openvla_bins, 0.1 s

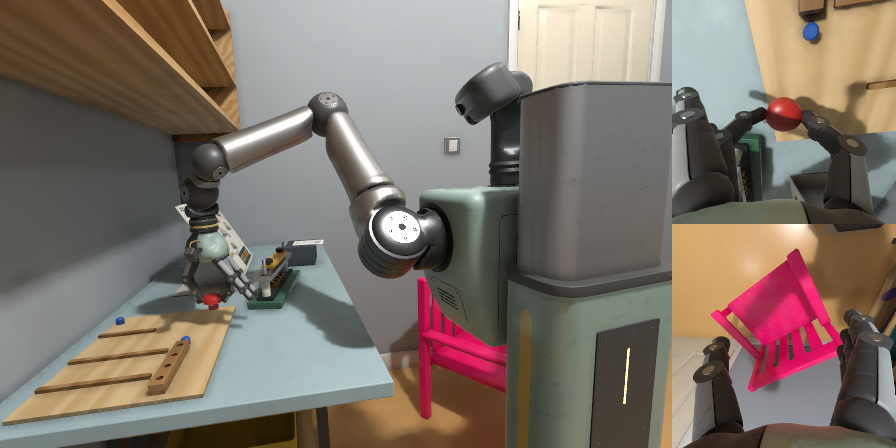R 637 -17 1199, 6 99 15, -96 9 -26, 126, tips 0 -75 145, 23 74 147, 0 74 147, -23 74 147. L -278 161 761, 6 99 15, -100 5 7, 38, tips 0 28 145, 23 -94 136, 0 -27 147, -23 -89 140. Base. Camera 338, -6 -99 -15

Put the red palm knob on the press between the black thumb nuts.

128 128 128 128 128 128 255 128 128 128 128 128 128 128 128 128 128 128 128 133 115 140 129 128 128 46 128 128 128 128 128 128 128 128 128 128 128 128 128 128 128
